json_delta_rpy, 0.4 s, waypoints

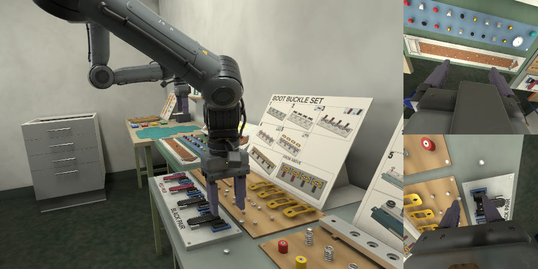R 239 -451 858, 0 -1 -100, -100 1 0, 53. L 350 303 1002, 0 0 -100, 0 -100 0, 94. Base. Camera 28 -943 1130, 31 93 -20, 94 -33 -7

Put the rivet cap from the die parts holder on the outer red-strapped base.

{"right": {"position": {"x": 140.6, "y": -81.4, "z": -8.1}, "rotation": {"roll": 0.2, "pitch": 0.0, "yaw": 0.0}, "grip": 0.23}, "left": {"position": {"x": 0.0, "y": 0.1, "z": 0.0}}, "base": {"forward": 0.0, "left": 0.1, "turn_left": 0.0}}
